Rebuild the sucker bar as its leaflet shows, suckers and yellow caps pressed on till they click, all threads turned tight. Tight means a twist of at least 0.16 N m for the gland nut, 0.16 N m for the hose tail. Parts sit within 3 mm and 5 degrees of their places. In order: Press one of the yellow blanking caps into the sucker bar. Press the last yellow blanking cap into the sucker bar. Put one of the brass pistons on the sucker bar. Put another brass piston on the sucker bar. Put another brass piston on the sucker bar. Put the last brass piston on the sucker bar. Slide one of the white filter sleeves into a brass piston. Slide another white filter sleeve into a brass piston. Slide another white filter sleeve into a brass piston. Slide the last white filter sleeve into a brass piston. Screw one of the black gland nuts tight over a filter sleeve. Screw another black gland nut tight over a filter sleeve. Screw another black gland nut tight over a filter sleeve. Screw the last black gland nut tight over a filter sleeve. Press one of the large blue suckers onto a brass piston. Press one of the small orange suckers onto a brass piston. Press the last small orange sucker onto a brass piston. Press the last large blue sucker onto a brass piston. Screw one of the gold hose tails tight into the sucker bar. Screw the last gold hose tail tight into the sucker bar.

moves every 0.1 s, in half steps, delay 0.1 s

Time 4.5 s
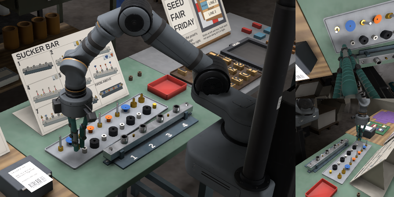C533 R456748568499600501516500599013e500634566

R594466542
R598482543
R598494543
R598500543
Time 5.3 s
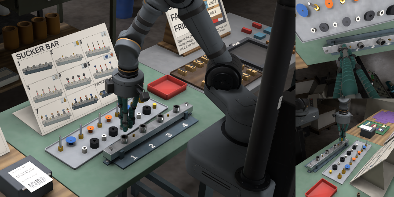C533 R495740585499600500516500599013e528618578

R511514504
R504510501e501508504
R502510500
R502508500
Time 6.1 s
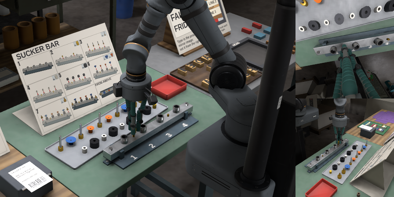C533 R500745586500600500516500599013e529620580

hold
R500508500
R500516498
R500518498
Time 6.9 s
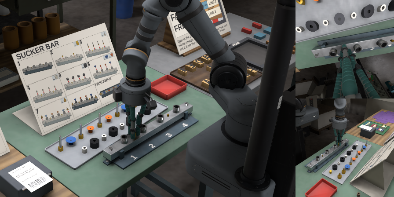C533 R500749586500600500516500599013e525623580

hold
hold
R500502500498500500500
R500494500
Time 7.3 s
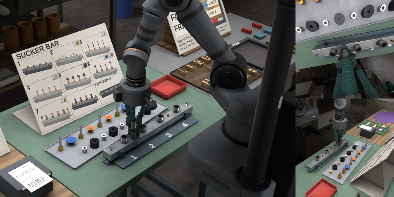C533 R500749586500600501516499599013e525623580

hold
R500492500
hold
hold
R500496500
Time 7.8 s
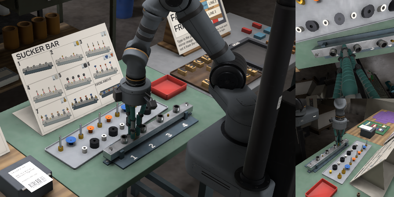C533 R500749586500600500516500599013e526623581

R500498500500500500512
hold
hold
hold
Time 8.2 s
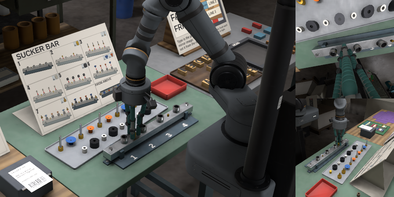C533 R500749586500600500516500599023e526622581

hold
hold
R500484498
R501468504500500500503
R510462534
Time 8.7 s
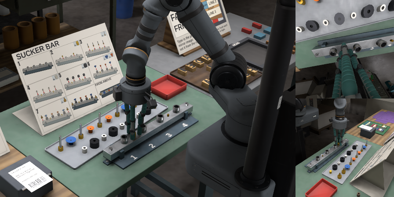C533 R500748586500600500516500599025e527622580

R518464567
R525476592
R527490603
R529498605
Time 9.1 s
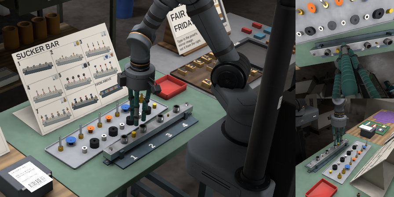C533 R503740598500600500516500599029e535618586

R529502605
R529504605
R529508605
R529514605
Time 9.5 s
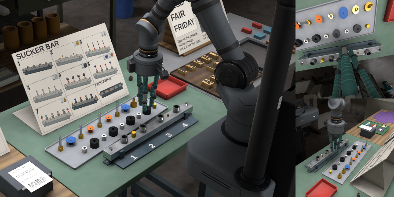C533 R510740621500600499516501599028e541622599

R527522603
R525538592
R520550577
R509550547
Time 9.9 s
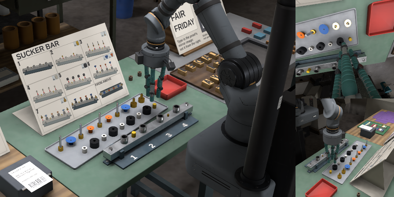C533 R517745643500600499516501599029e543629612

R503540517
R498522500
R498508498
hold
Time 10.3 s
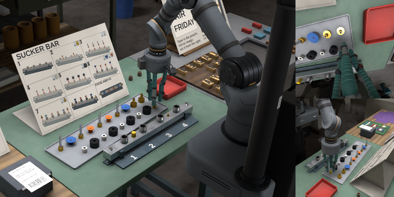C533 R519754649500600500516500599029e542636618

hold
hold
R502512500
R502524500
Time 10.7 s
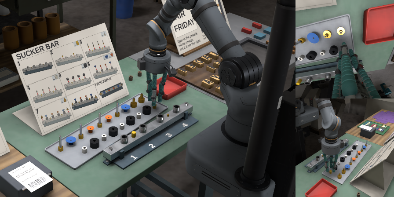C533 R518754649500600500516500599029e542636618

R502526500
R500520500
R500512500
hold
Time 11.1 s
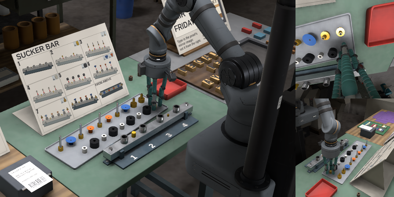C533 R519759649500600500516500599029e541639620

hold
R500500500500500500479
hold
hold
hold
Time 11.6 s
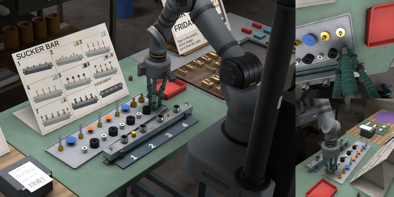C533 R519760649500600500516500599023e541639620

hold
hold
hold
hold
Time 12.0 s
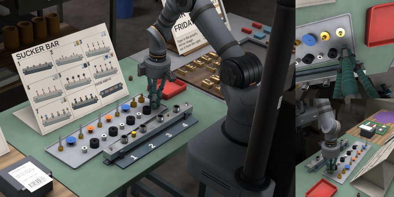C533 R519760649500600500516500599014e541639620

hold
hold
R500482498
R501458496
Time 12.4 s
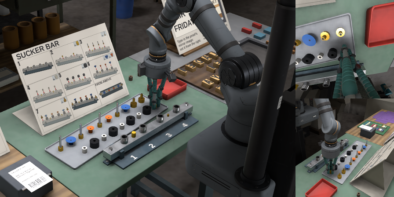C533 R519760649500600500516500599013e541639620

R507428483
R515414464
R526424438
R536450415
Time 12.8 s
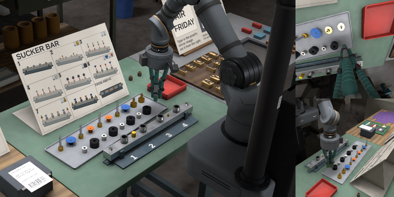C533 R520746645500600501516499599013e546629613

R541476404
R541498404
R532514427
R519520453
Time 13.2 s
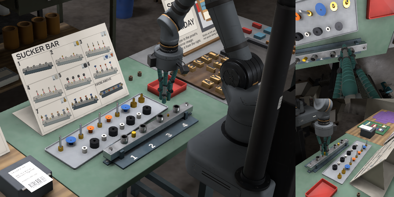C533 R528739626500600501516499599013e552618600

R508518479
R503514494
R500510498
R500508500
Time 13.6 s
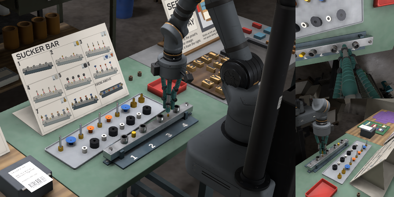C533 R530743620500600500516500599013e551618599

R500506500
hold
hold
hold
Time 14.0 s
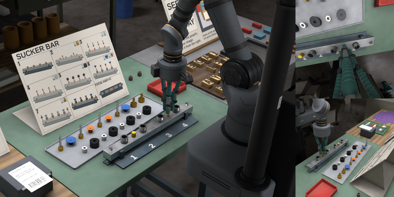C533 R530744620500600500516500599013e551619600

hold
R500508500
R502516500e499512508
R502520500
R502520500
R500520500
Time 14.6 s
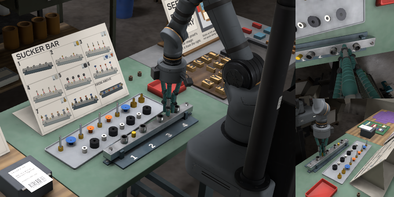C533 R530747620501600500516500599013e550621601

R500518500
R500512500
hold
hold
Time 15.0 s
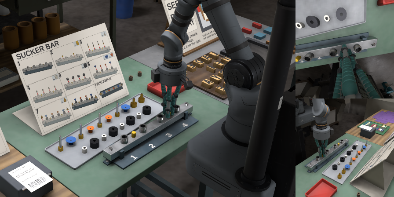C533 R530749620500600501516499599013e549622603

R500502500
R500496500
R500494500
hold
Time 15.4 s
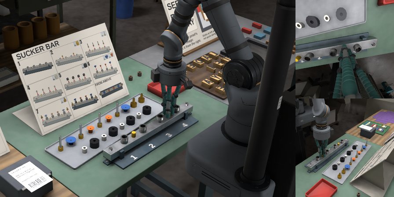C533 R530749620500600500516500599013e549622602

hold
R500496500
R500498500500500500512
hold
R500500500
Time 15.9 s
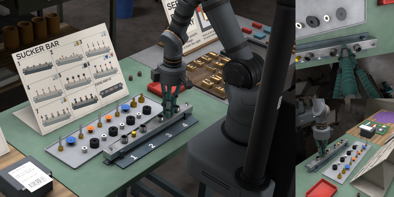C533 R530749620500600500516500599013e549622602

hold
hold
hold
R500484498
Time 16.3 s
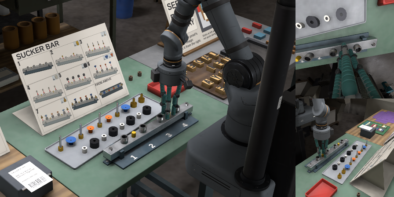C533 R530749620500600500516500599026e549622603

R496470499
R474460497
R446456494
R421468489
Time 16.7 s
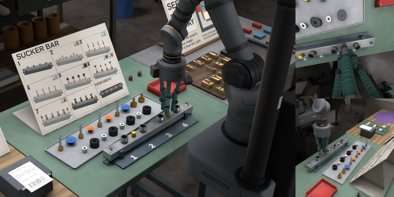C533 R530745620500600500516500599026e551619599

R405484488
R401494487
R401496487
R399498487
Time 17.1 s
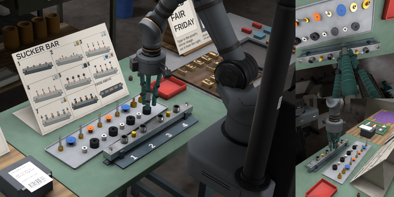C533 R509739617501600500516500599026e540620596

R399500487
R400502489
R400504489
R405508488
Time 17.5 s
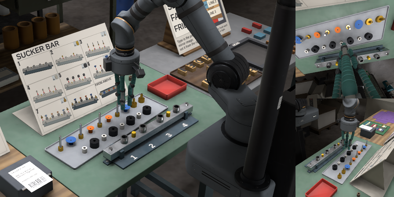C533 R487738615501600500516500599026e525626594

R414514490
R442522493
R474526497
R494516501
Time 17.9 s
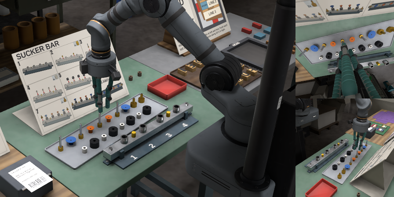C533 R470742613501600500516500599026e512634593

R500506502
hold
hold
hold
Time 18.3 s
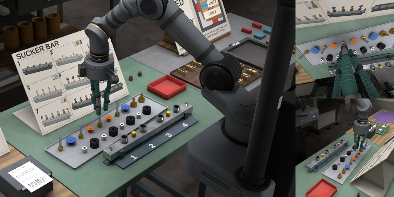C533 R469744614500600500516500599026e511635593

hold
R500510498
R498524498
R498536500
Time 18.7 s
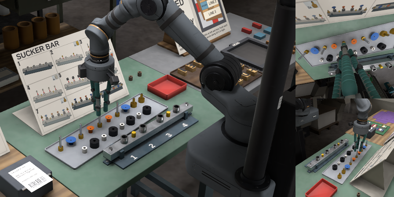C533 R469744613500600500516500599026e511635593

R500542500
R500536500
R500524500
R500510500
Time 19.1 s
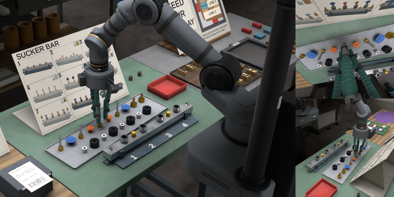C533 R469753613501600500516500599026e508640594

hold
hold
R500500500500500500474
hold
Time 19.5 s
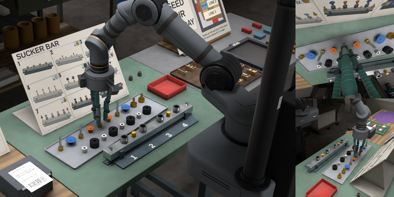C533 R469754613500600500516500599026e508640594

hold
hold
hold
hold
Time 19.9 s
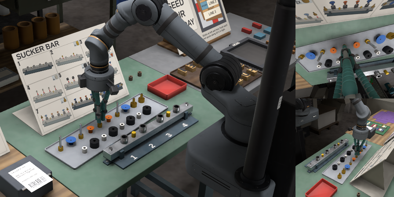C533 R469754613500600500516500599007e508640594

hold
hold
hold
hold
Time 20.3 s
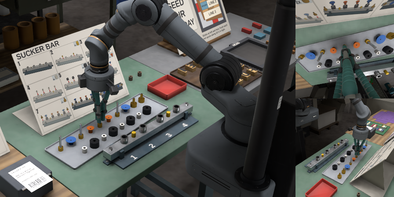C533 R469754613500600500516500599006e508640594

R500484500
R502464500
R511440494
R523422488
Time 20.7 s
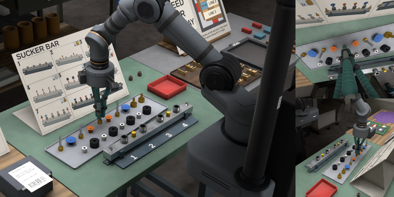C533 R469749613500600500516500599006e509638594

R545420480
R562432473
R578452466
R587470460
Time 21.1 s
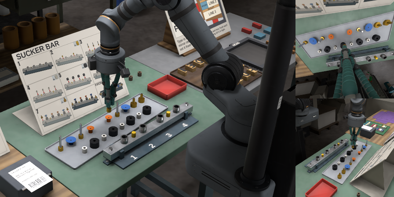C533 R479733608499600501516499599006e521625589

R591488458
R594498457
R587506460
R573512467
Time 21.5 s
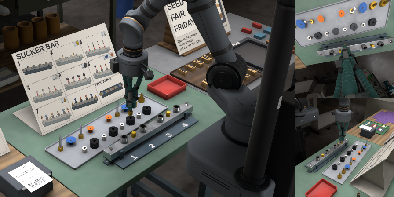C533 R499731599499600501516499599006e536616584

R549514479
R525516488
R509514496
R502510498
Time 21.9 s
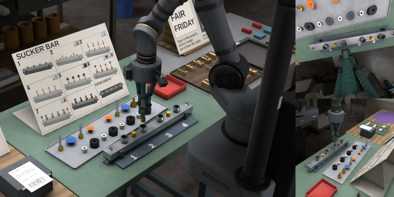C533 R508734595500600500516500599006e542614582

R500508500
R500508500
R500506500
hold
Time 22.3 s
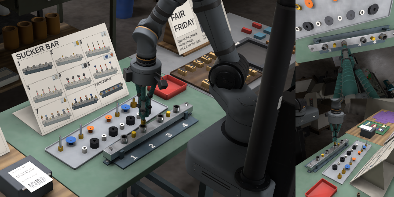C533 R508736595500600500516500599006e540614582

hold
R500500500
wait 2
R500506500
R500510500
R500514500
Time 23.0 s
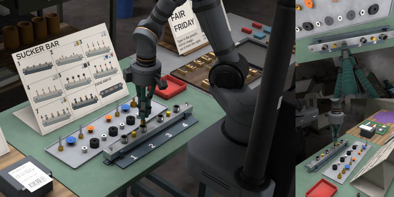C533 R507736595500600500516500599006e540615582

R500514500
R500518500e495512507
R500524500
R500522500
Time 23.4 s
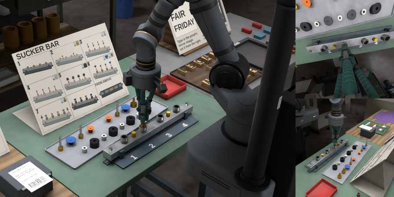C533 R507740595501600500516500599006e537617584

R500518500
hold
R500502500
hold
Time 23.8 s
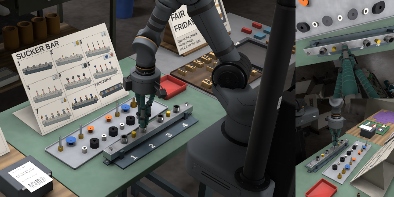C533 R507744595501600500516500599006e535619585

hold
R500500500500500500512
hold
hold
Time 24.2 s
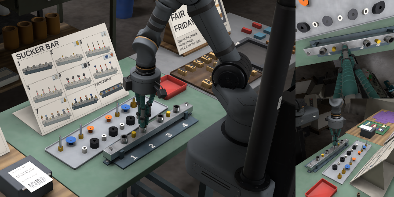C533 R507744595500600500516500599008e535619585

hold
hold
hold
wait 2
R500484500
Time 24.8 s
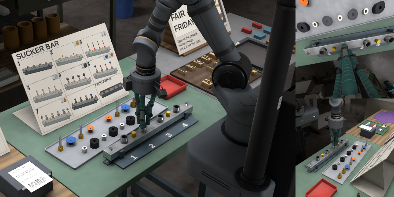C533 R507744595500600500516500599018e535619585

R498466500500500500507
R487446495
R467436490
R436452482
